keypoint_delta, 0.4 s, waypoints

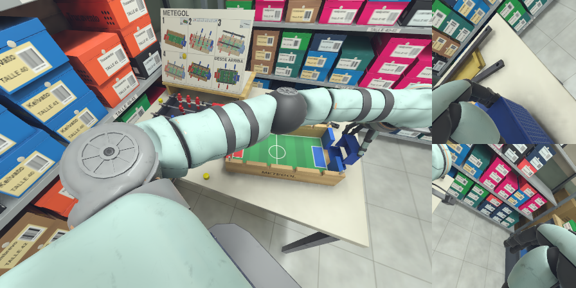R 477 225 68, 0 100 0, 74 0 67, 81, tips 13 -10 103, 18 89 104, 3 90 105. L 402 458 316, -15 96 -24, -17 -27 -95, 81, tips 12 10 103, 18 -84 106, 4 -83 106. Base. Head 48 49. Camera 552, -7 80 60, 100 9 0

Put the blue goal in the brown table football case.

R500500500 L494502502502503511497497483t500489503i500506501m500504500 B500500500
